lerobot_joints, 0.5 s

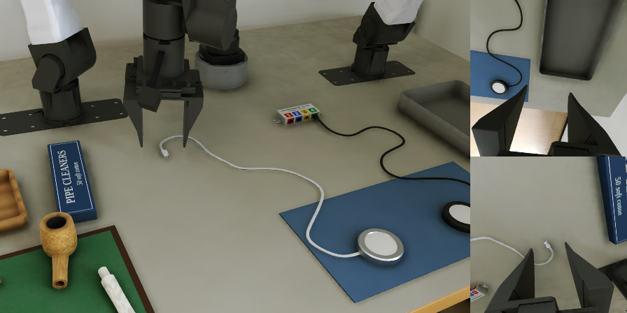R joints 47 -15 138 59 90 -117, 223 -180 32, -3 -2 -100, -28 -96 3, 58. L joints 1 25 73 82 90 1, 398 296 126, 0 0 -100, -2 100 0, 75. Camera 837 -354 439, -75 35 -56, 39 92 6
{"right_j1.pos": 47.2, "right_j2.pos": -15.4, "right_j3.pos": 138.3, "right_j4.pos": 59.3, "right_j5.pos": 89.6, "right_j6.pos": -116.7, "right_grip.pos": 77, "left_j1.pos": 0.6, "left_j2.pos": 25.1, "left_j3.pos": 72.8, "left_j4.pos": 82.3, "left_j5.pos": 90.2, "left_j6.pos": 1.5, "left_grip.pos": 100}

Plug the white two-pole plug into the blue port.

{"right_j1.pos": 48.3, "right_j2.pos": -16.0, "right_j3.pos": 139.8, "right_j4.pos": 57.9, "right_j5.pos": 89.6, "right_j6.pos": -117.1, "right_grip.pos": 77, "left_j1.pos": 0.6, "left_j2.pos": 25.1, "left_j3.pos": 72.8, "left_j4.pos": 82.3, "left_j5.pos": 90.2, "left_j6.pos": 1.5, "left_grip.pos": 100}
